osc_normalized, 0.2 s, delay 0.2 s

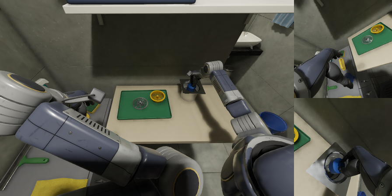R 634 -461 123, 0 -10 -100, 99 -11 1, 3, tips 16 34 124, 16 59 126, 7 45 63, -10 42 56, -22 41 51. L 362 127 327, 0 0 -100, -100 0 0, 96, tips 15 12 123, 21 -106 124, 4 -106 125, -13 -107 122, -28 -104 102. Base. Camera 110 -20 658, 65 -14 -75, -22 -98 0

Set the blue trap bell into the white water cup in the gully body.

[-0.002, -0.003, -0.107, 0.000, 0.000, 0.000, 0.99, 0.000, 0.000, 0.000, 0.000, 0.000, 0.000, 0.000, 0.000, 0.000, 0.000, 0.000, 0.000, 0.000, 0.000, 0.000, 0.000, 0.000, 0.000, 0.000, 0.000, 0.000, -1.00, 0.000, 0.000, 0.000, 0.000, 0.000, 0.000, 0.000, 0.000, 0.000, 0.000, 0.000, 0.000, 0.000, 0.000, 0.000, 0.000, 0.000, 0.000]
